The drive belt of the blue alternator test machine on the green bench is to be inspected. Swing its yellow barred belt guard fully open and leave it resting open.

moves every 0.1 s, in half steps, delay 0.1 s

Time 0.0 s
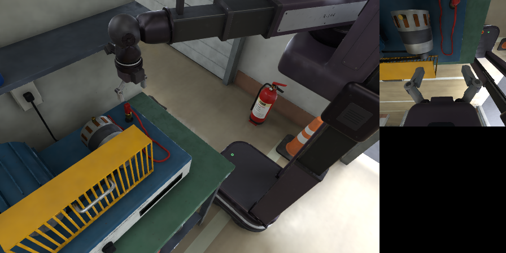C552 R471628375499600500568500573070e495579384

hold
R501500496496498502500
R504500487492494503500
R506498476486490506500
R509496467479488508481
R511494461474488511500
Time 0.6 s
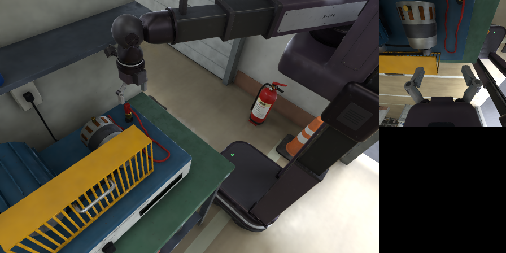C552 R472628371496600492563509577069e497579384

R512490457471486514500
R512486454469486515500
R512482454469486515500
R514478456469486515500
R515474457470488518481
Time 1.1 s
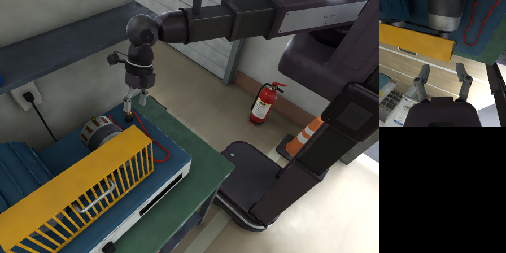C552 R475624359486592464550537578051e504579385

R514470458470490518500
R514468461470492518500
R513464463470494521500
R513460466470496521500
R513456471470498521500
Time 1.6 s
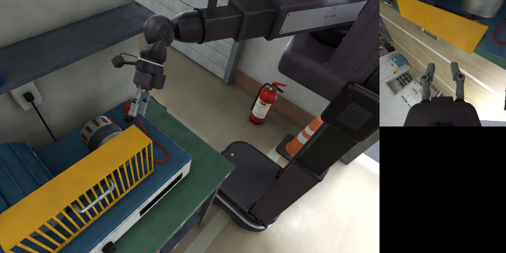C552 R479616348475575439535566567032e514579387

R512454475468500523500
R511450480468502523500
R512448484471506522500
R511446491471508522500
R511446497471510522500
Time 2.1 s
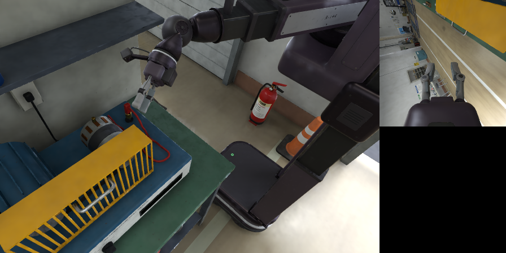C552 R483603342460549423520587545032e524579390

R510446501473512521500
R509446508473516521500
R509446517474520519500
R509450522475522518500
R508454532477524517500
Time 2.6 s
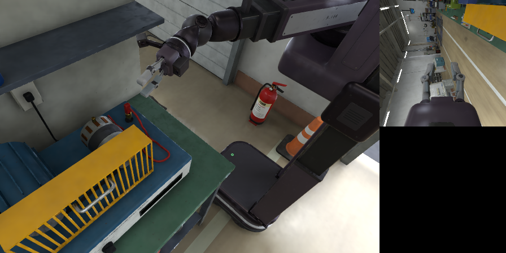C552 R485589344442520421507598520032e535579393

R507458539479528514500
R509466544481528509500
R510474542485526508500
R508482535487522505500
R507490528492518503500
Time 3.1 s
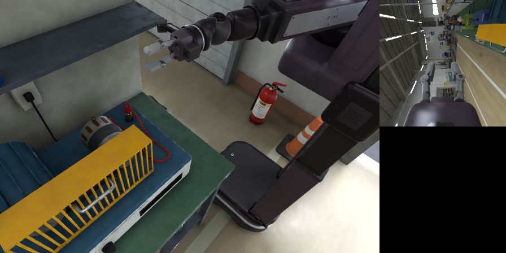C552 R488580355423502436500600503032e547579397

R502494518496512502500
R500498508
hold
R500500500
hold
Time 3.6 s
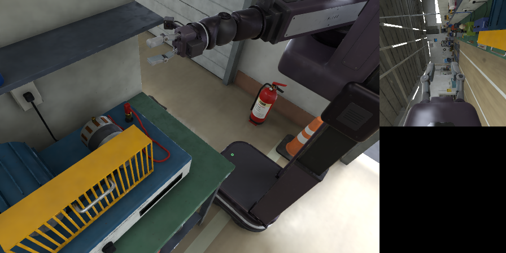C552 R489579358419500441500600500032e550579398

hold
R500502500
R500508500e500508500
R500518500e500518500
R500528500e500526500
R500536500e500536500
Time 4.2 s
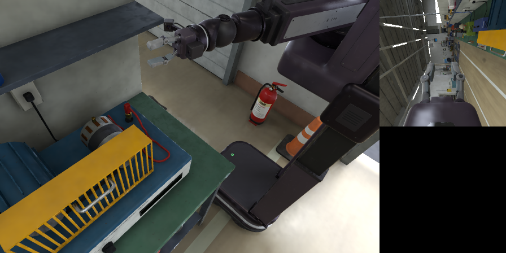C552 R489581358419500441500600500032e550581398

R499542501e500540500
R499550501e500542500
R500556500e500544500
R500554500e500544500
R500552500e500544500
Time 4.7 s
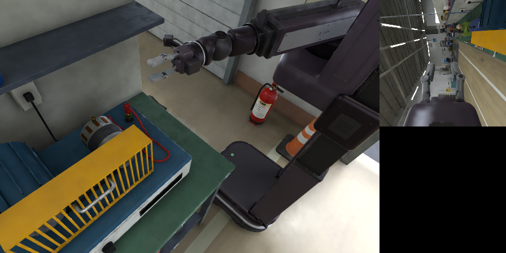C552 R489593358419501441501600501032e550592398

R500550500e500544500
R500552500497500503500e500544500
R499550501e500544500
R499550501e500544500
R500550500e500544500
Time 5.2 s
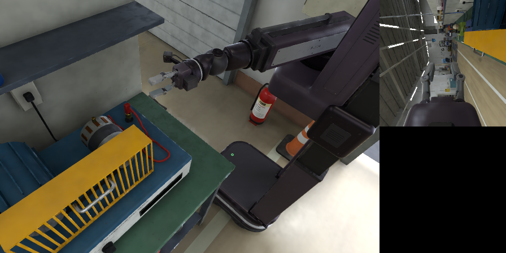C552 R489604358419502441501600501032e550605398

R500550500e500544500
R500550500e500544500
R500550500e500544500
R500550500e500544500
R500548500e500544500
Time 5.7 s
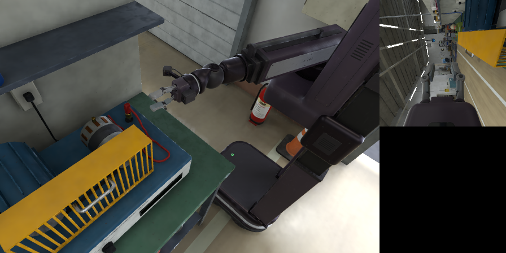C552 R489617358419502441501600501032e550617398

R499550501e500544500
R499550501e500544500
R500550500e500544500
R500550500e500544500
R500548500e500544500
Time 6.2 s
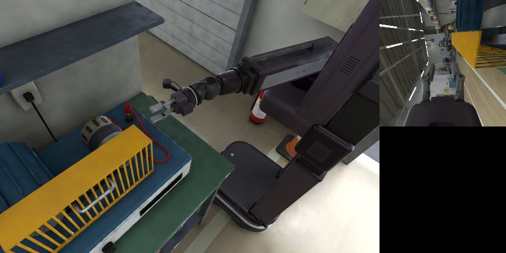C552 R489631358419502441501600501032e550630398

R500550500e500544500
R500550500e500544500
R500546500e500544500
R499540501e500544500
R499532501e500536500
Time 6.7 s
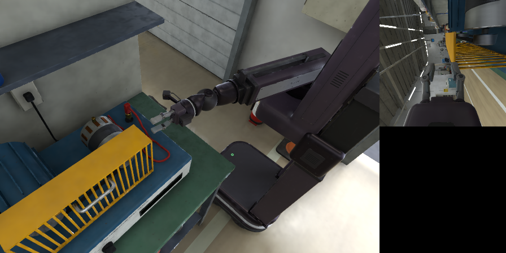C552 R489643358419501441501600501032e550642398

R500520500e500522500
R501508501e500508500
hold
hold
hold
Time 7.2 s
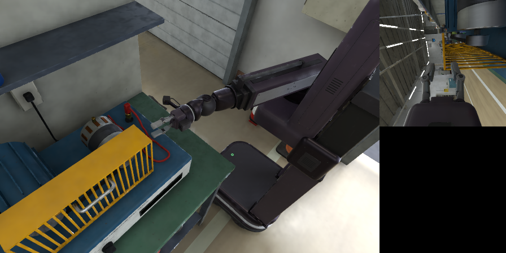C552 R489648358419500441500600500032e550648398

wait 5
R487500496
R473502494
R461502492501502499500
R456502489
R460502485
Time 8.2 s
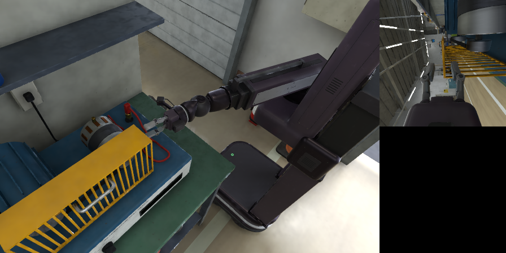C552 R482648356419501442500600501032e546648396

R467500483
R478500485
R485500489
R491500495
R494500497
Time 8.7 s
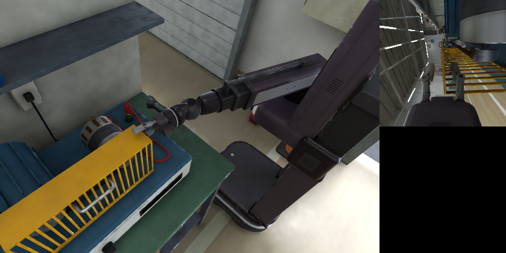C552 R475648353418501442501600501032e538648392

R499500499500500500468
hold
R500500500
hold
hold
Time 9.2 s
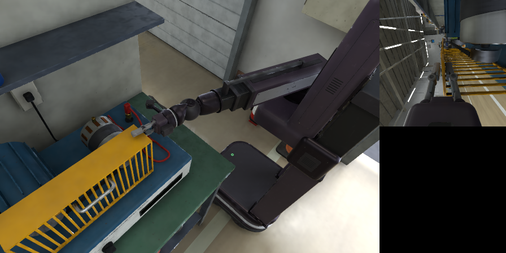C552 R475648352419501442501600501007e537648392

hold
hold
R503496497500498503500
R507494493503496506500
R516492485509494511500
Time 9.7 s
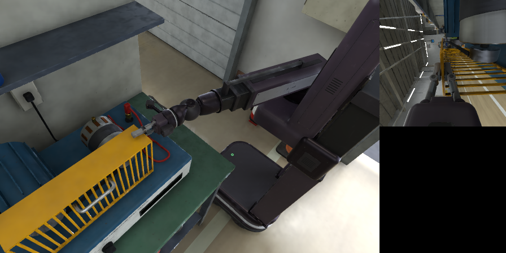C552 R475649352419501442500600502005e537648392

R522492479512490514500
R530492473516486518500
R535494467519484520500
R538498464524482522500
R538502464525482520500
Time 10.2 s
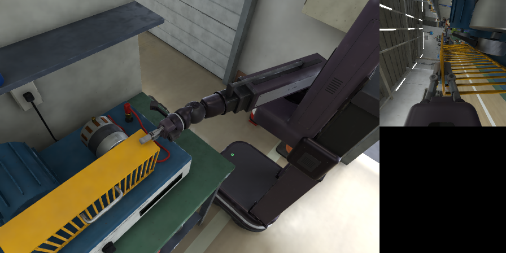C552 R482647345424499435484597516005e541648389

R538506464523482519500
R537510466525484517500
R535514467525484517500
R535518467526484516500
R534520469527484514500
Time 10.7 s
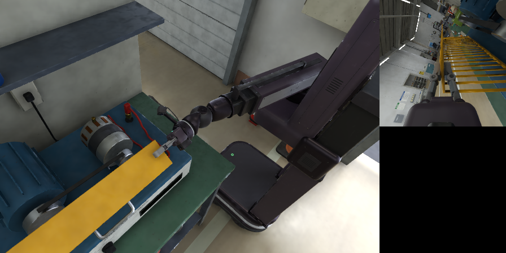C552 R492648336434502425463587534005e545648386

R534524469529486513500
R533528470529486513500
R529530475529486510500
R527532476530486509500
R525534476530488509500
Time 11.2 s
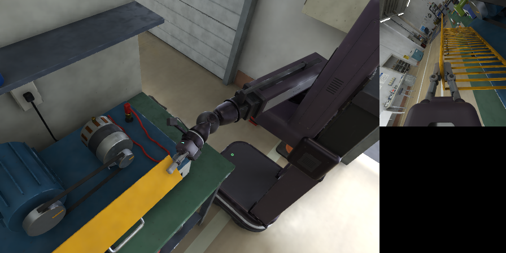C552 R502654328442512419446568549005e550648382

R522538479531490507500
R520540481531490507500
R516540482533490506500
R514542485533492506500
R511540488530494503500
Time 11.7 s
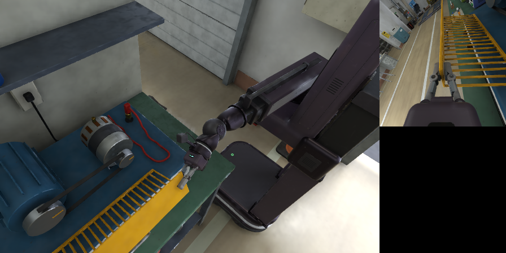C552 R509662321448529420434546559005e554648376

R505536491528496502500
R503532494524496500500
R499526499520498499500
R496522502514500497500
R494518503510500495500
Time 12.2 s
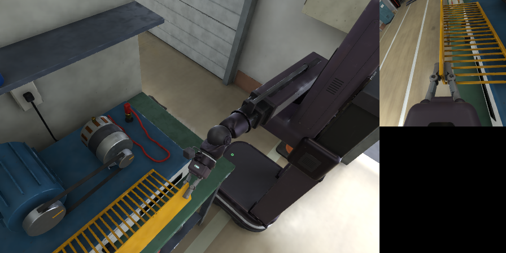C552 R513669317450543425429528564005e556648371

R490512505507500495500
R489510506
hold
hold
R489510506503502494500
R490512505505502494500
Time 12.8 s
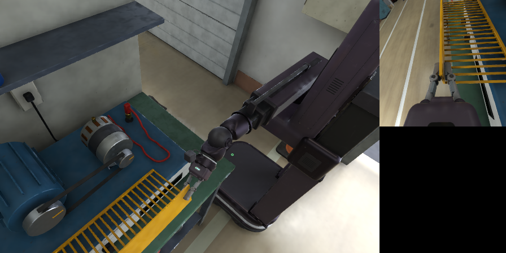C552 R514670317450545426428526564005e556648369

R490514505507500495500
R492516503510500495500
R492516503510500495500
R490516505510500495500
R490516505510500495500
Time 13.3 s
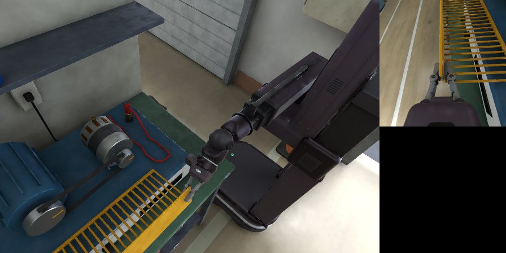C552 R515671316450549428427521565005e557648368

R490516505508502494500
R490516505508502494500
R496502502500500500500
hold
hold
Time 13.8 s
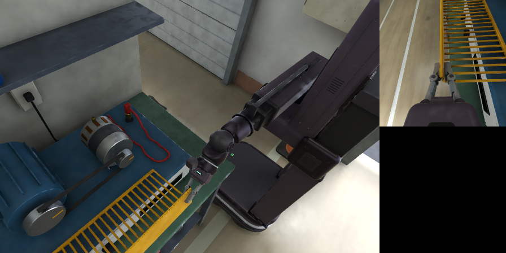C552 R515672316450551430426518565005e557648367

hold
hold
hold
R497500500500500500500
hold
hold
hold
R500500500
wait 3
R497500500499500499522
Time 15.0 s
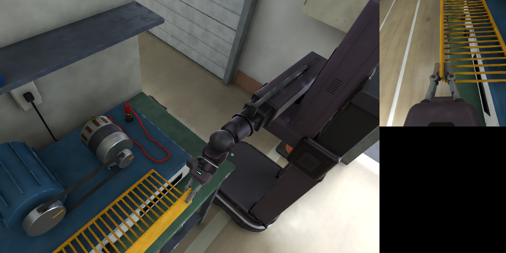C552 R515672316450551430426518565005e558648367

R496500502
hold
R497496503499502501500
R499494504497502503500
R499490504494502503500
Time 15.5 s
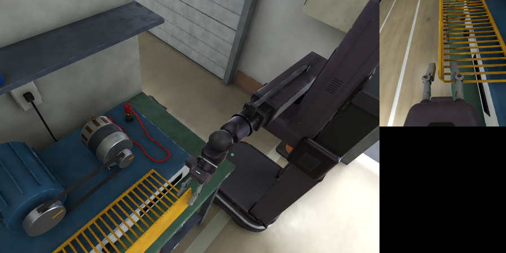C552 R514672316450550430427519566028e557648367

R499482507490502507500
R498474509486504512500
R498466511482506513500
R498460514479506516500
R498456514479506516500
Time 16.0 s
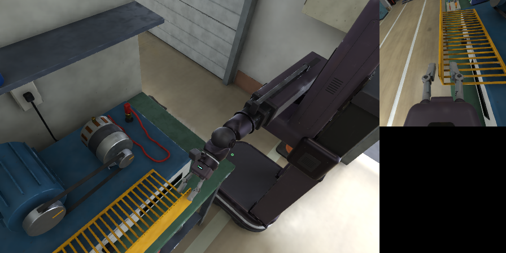C552 R514667318444539427427519566028e560648370

R496456516479506516500
R495454514478506518500
R495454514479506516500
R496462513484506515500
R496468510486504512540
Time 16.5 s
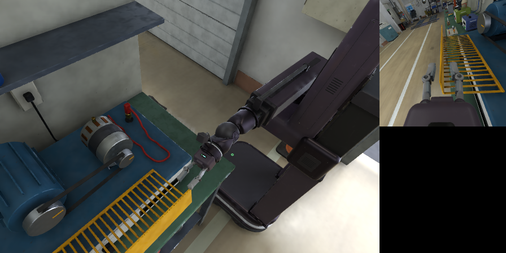C552 R513656321436517425428521566028e563648375

R496474507488504510540
R497478506490504507540
R499486504493502505537
hold
hold
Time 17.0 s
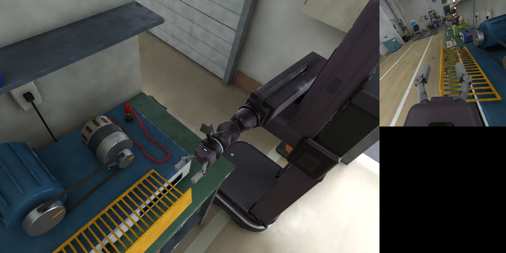C552 R512649324432503427429522567056e564648376

hold
hold
hold
hold
hold
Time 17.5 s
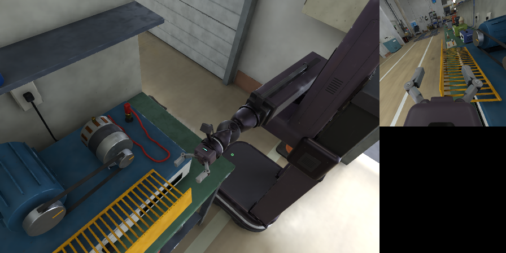C552 R512649324432502427429522567070e564648376

hold
hold
hold
hold
hold
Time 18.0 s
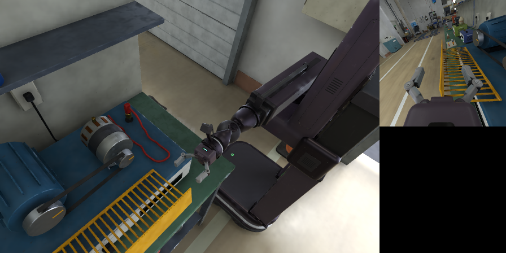C552 R512649324432502427429522567070e564648376

done
